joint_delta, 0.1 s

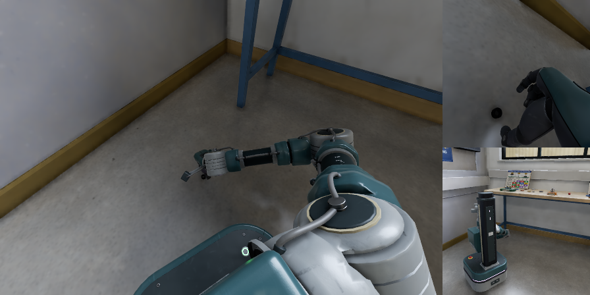R joints 39 53 -78 111 14 -60 76, 474 -155 63, 0 0 -100, 100 -1 0, 43, tips 15 7 121, 15 87 123, 6 43 74, -10 40 66, -21 39 60. Torso joints 25. Base. Head -30 54. Camera 115 -39 736, 51 -29 -81, -50 -87 0

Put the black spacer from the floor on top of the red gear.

R484477480450464532526486t501509486i501490485m500500500r500500500l500500499 T499 B500500500 E500500
